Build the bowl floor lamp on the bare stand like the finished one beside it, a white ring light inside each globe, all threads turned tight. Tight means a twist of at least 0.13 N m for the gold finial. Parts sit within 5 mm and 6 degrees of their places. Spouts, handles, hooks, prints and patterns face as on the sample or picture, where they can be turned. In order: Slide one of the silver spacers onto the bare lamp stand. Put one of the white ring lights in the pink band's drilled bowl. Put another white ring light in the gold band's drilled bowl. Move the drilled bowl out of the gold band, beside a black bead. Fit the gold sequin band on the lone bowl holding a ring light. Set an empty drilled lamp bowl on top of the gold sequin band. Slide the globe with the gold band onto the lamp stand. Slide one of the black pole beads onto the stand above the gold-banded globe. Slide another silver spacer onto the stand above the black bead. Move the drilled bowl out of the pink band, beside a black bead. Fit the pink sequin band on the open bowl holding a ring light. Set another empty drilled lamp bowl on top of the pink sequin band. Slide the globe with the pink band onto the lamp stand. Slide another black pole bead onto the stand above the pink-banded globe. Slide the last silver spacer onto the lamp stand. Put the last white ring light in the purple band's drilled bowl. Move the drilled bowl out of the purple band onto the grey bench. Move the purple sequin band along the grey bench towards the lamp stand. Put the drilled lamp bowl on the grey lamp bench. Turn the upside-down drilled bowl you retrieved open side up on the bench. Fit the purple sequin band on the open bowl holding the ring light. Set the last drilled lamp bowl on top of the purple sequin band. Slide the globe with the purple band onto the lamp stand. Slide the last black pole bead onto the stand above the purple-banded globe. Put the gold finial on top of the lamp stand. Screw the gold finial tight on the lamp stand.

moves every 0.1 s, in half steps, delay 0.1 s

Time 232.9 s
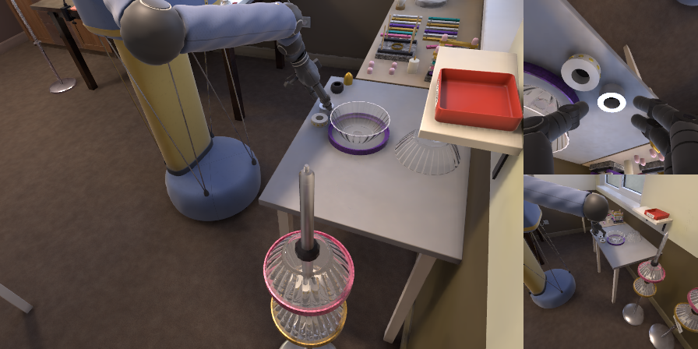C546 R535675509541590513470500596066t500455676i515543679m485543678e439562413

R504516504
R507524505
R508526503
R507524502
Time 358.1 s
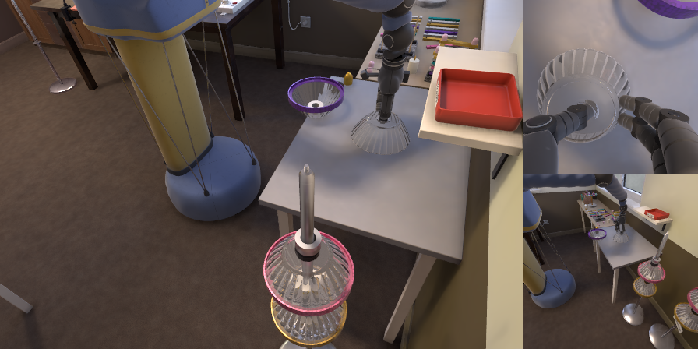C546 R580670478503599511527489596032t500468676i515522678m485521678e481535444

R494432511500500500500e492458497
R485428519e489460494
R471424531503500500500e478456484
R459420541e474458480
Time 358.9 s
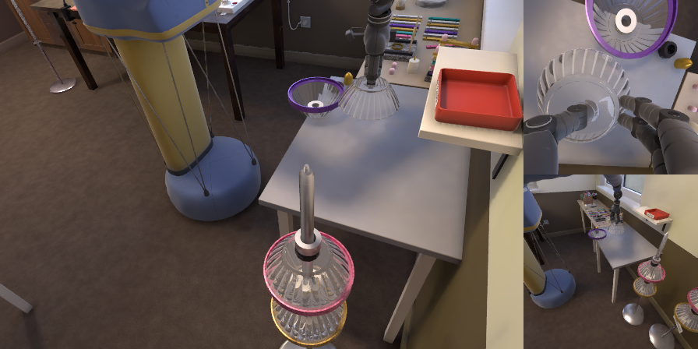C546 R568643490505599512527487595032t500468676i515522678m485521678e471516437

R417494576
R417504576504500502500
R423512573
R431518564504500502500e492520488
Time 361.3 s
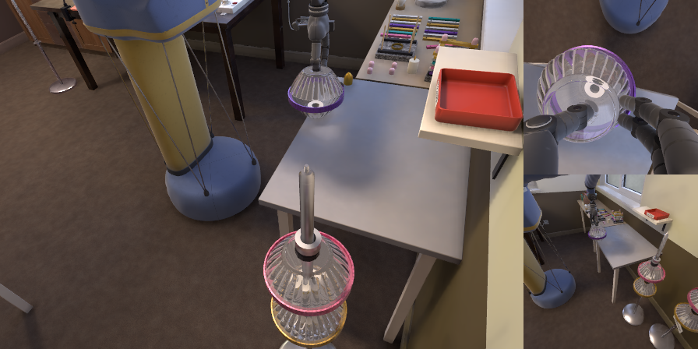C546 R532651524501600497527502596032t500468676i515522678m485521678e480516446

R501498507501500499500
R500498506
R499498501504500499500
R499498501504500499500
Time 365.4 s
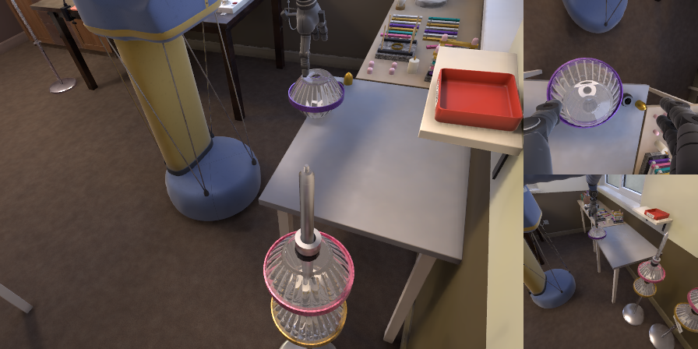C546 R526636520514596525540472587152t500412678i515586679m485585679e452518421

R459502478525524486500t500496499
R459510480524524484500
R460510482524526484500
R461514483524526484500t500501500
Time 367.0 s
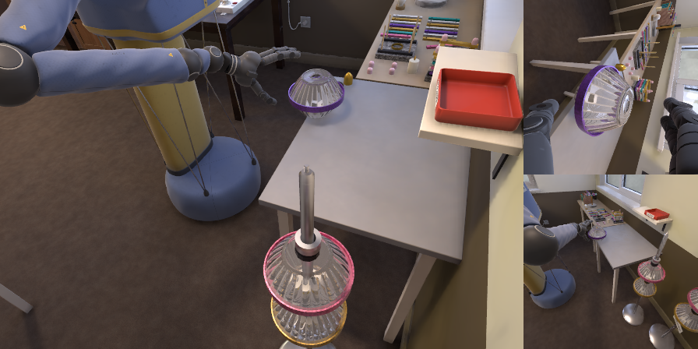C546 R499651510581549533545413519152t500408677i515591678m485591678e366570399

R482532510507520478500
R487532512506520479500e503580524
R490534516506522476500e528590529
R494542521505526472500e546614540
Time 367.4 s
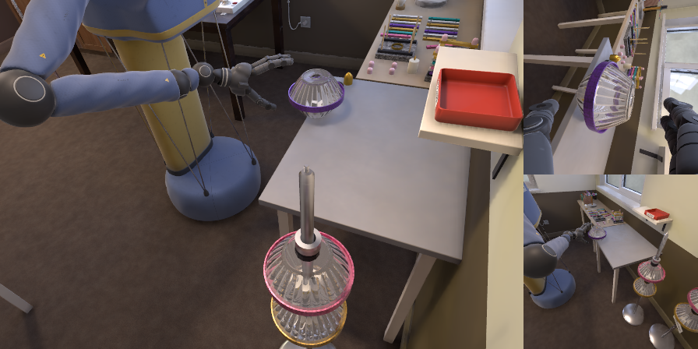C546 R496657510591535523534406508152t500408677i515591678m485591678e362586404

R500548524503526470500e552632556
R507546529502526472500e548642572
R518540529502526475500e532638579
R529532527500524476500e526624578
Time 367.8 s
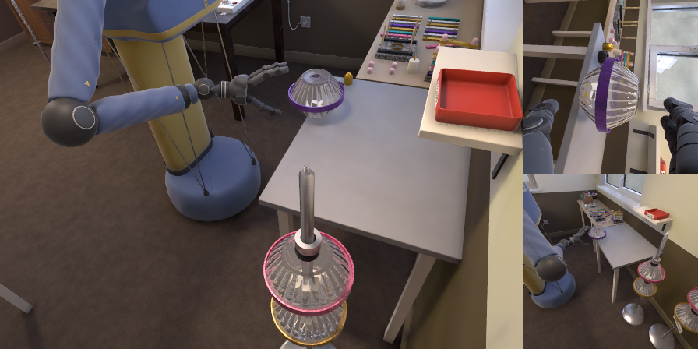C546 R497667514598516507516401501152t500408677i515591678m485591678e372610414

R530520519498518483500e519590564
R523512514498512489500e506560546
R515504511500506494500e498532525
hold
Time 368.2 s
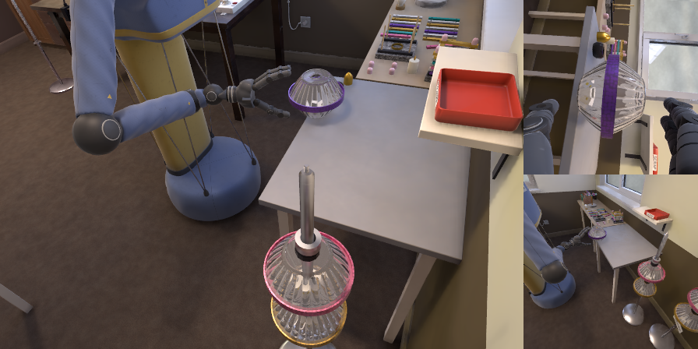C546 R502671516600506496506400500152t500408677i515591678m485591678e375630427

R503496503
hold
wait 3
R501498504
hold
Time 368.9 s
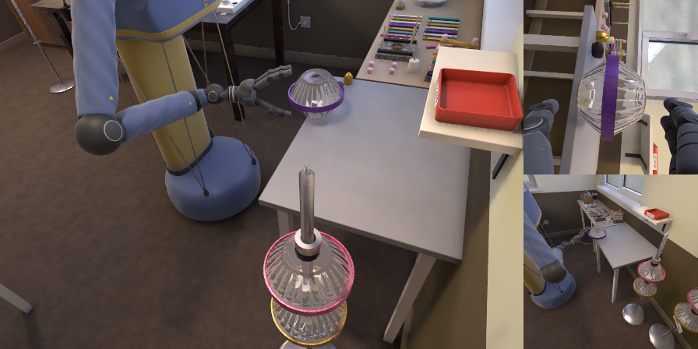C546 R503671517600506495506400499152t500408677i515591678m485591678e375632428

hold
R501498501
R508498501
R520498501
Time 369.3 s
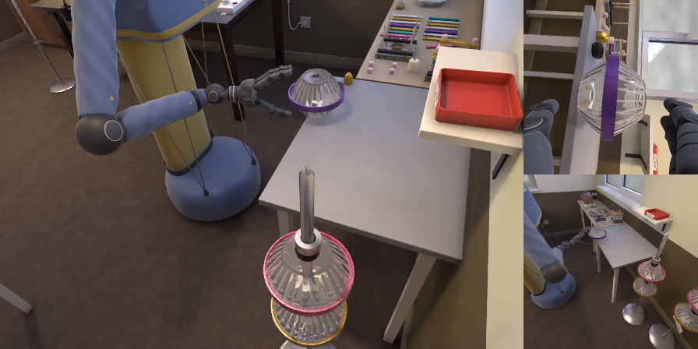C546 R503671517600506495506400499152t500408677i515591678m485591678e375632429

R534500502
R541502501
R538500501
R530498500
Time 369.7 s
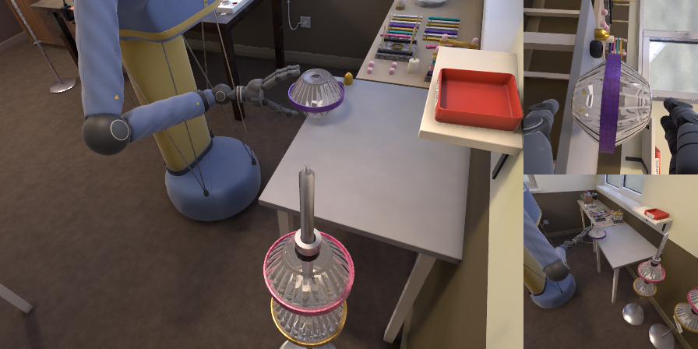C546 R511671517600505495505400499152t500408677i515591678m485591678e380633429

R527498500e523496499
R525498502e523496499
R523496501e517496498
R517498501e511496498
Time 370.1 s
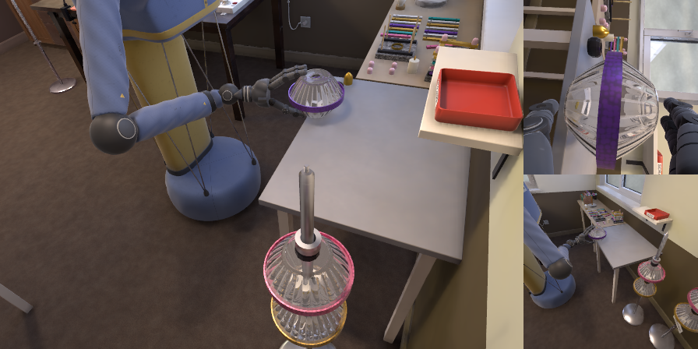C546 R517671516600505495505400499152t500408677i515591678m485591678e384633430

R510498502
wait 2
Rt500504500i500495500m500496500
Rt500505500m500495500
Rt500505500i500495500m500495500
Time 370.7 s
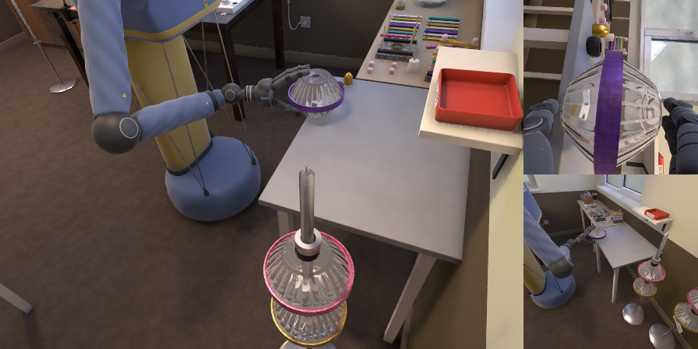C546 R518671516600506495506400499152t500409677i515589678m485590678e386633430

Rt500504500i500495500m500496500
Rt500504500i500495500m500495500
Ri500495500
Rt500503500i500496500m500496500
Rt500499500i500499500m500501500
Rt500502501i500497501m500498501
Rt500508503i500493502m500494502
Rt500514504i500489503m500489503
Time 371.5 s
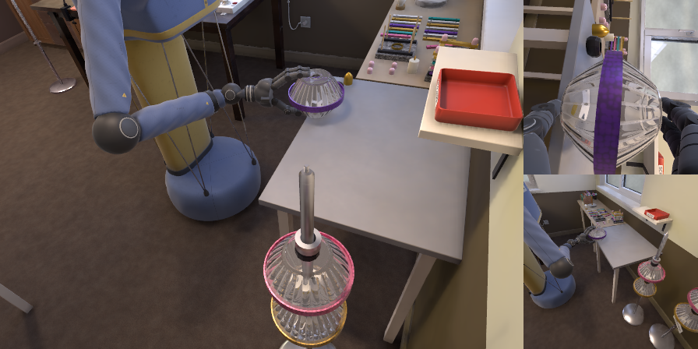C546 R518671516600506495506400499143t500416677i515581678m485581678e386633430

R501498501499500499500m500490502
Rt500513503i500488503m500489502
Rt500513502i500489502
Rm500491501
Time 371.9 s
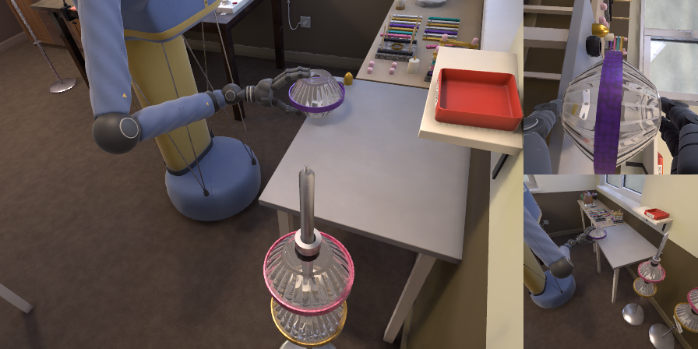C546 R519671516600505495505400500138t500418678i515579679m485579679e386633430

hold
hold
Rm500491502
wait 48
R499488501
R497476503
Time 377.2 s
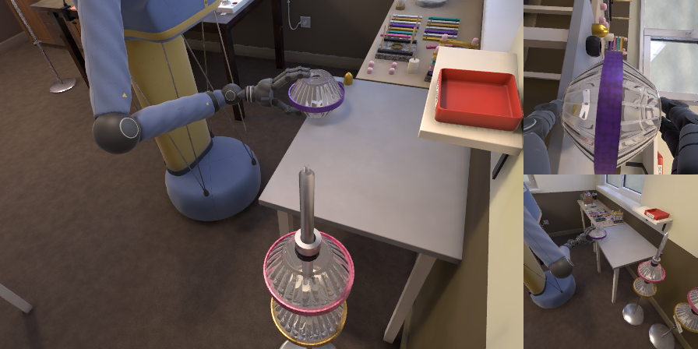C546 R519671516600505496505400500138t500418677i515579679m485578679e386633430

R500458503
R500446503
R500446500e501478483
R498452494e501476483
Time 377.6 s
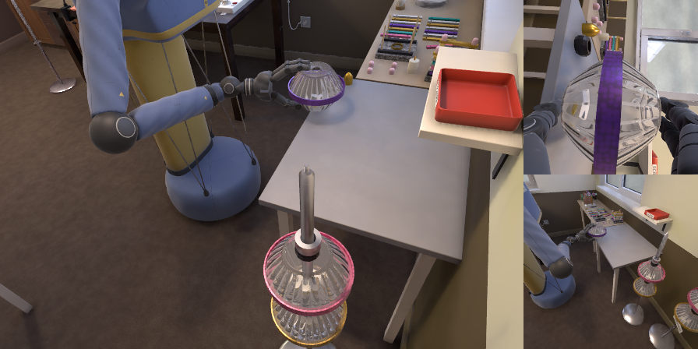C546 R518663516600506495506400500138t500418677i515578679m485578679e385631428

R497450481500502500500e491470478
R494442466500504500500e481462469
R491430444e471442459
R489426430500504497500t500513503e460432452
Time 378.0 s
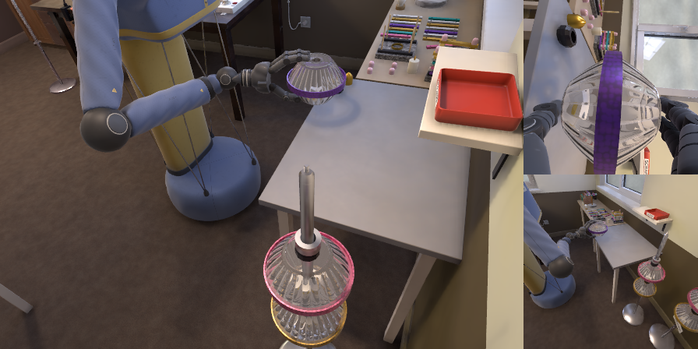C546 R518652510600506494506400500138t500418677i515578679m485578679e384625424

R488424423500506497500e454426450
R487426418499506499500e450422456
R487430418499508499500e449420457
R485432417499508499500e444418461
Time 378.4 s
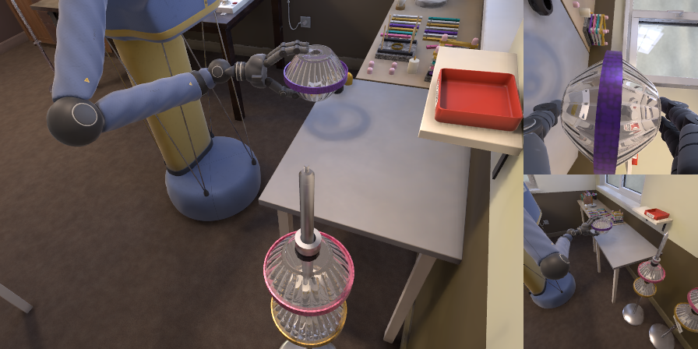C546 R515636493599506490506400499138t500418677i515578679m485578679e375610414

R485432417499508499500e441416464
R486432414499508499500
R486432414500508500500
R484434413500508500500
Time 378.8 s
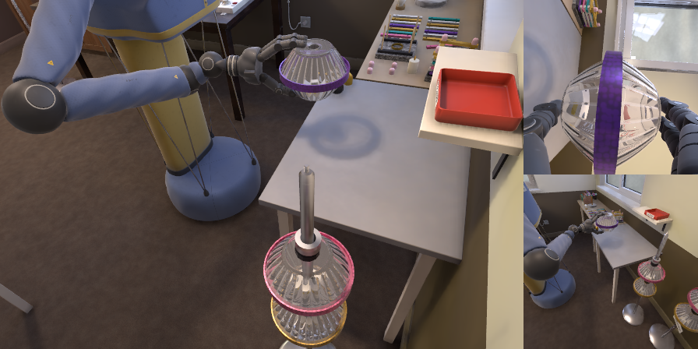C546 R512623474599506484506400499138t500418677i515578679m485578679e364593406

R483434414499510499500
R484434415500510497500i500491502e434422489
R484436413499510499500e434418492
R484438413499510499500
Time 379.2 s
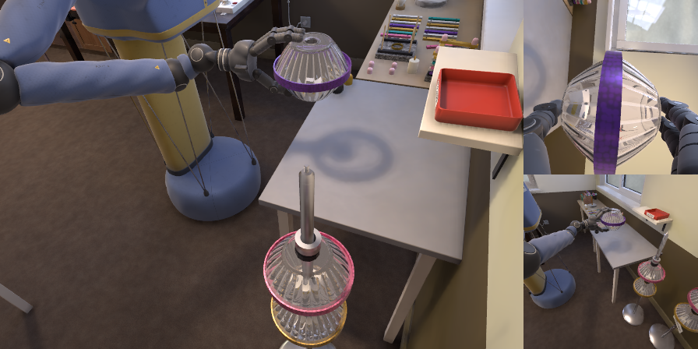C546 R509609455597505477505400498138t500418677i515578679m485578679e350576403

R481438412500510500500
R481438412500510500500
R481438412500508500500
R481440412499508499500
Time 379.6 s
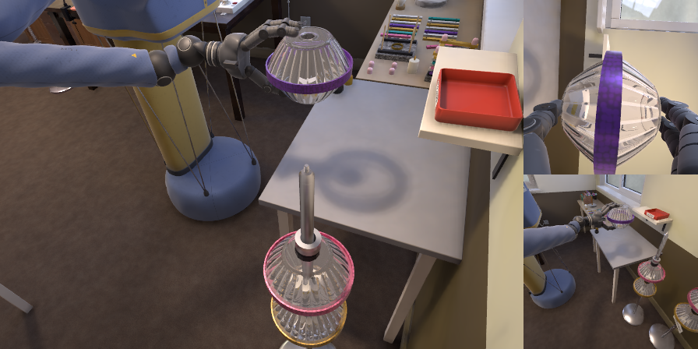C546 R505597435595506470505400498138t500418677i515578679m485578679e336562403

R479440409499510499500
R480442411500510500500
R479442409500510500500
R479444409500508500500
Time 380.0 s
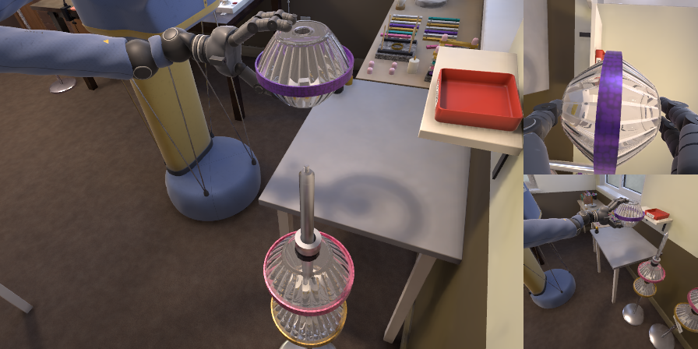C546 R501585415593506464505400498138t500418677i515578679m485578679e322551407

R477446408499508499500
R477446408499508499500
R476450406500508500500
R475454405500508500500
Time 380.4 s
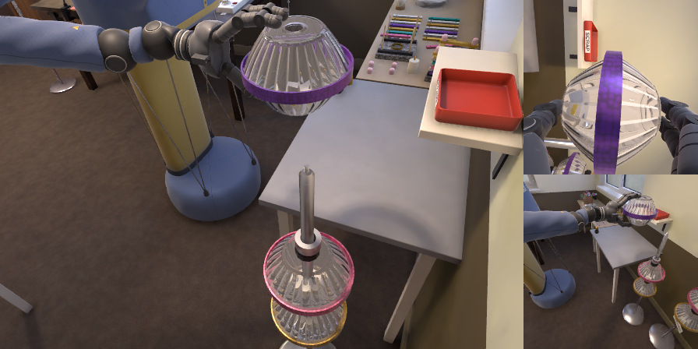C546 R497575394591505459504400497138t500418677i515578679m485578679e313545411

R473458403499508501500
R473464403497508500500
R475474402499508499500
R479486404500506500500
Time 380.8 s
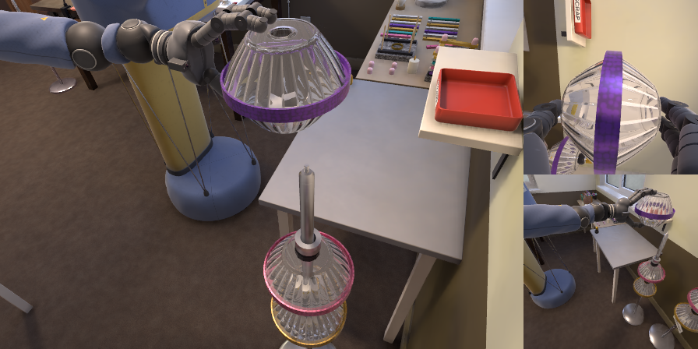C546 R491568373588505454505400498138t500418677i515578679m485578679e307542414

R491500420500504500500
R505510439499504499500
R515510463
R520504480
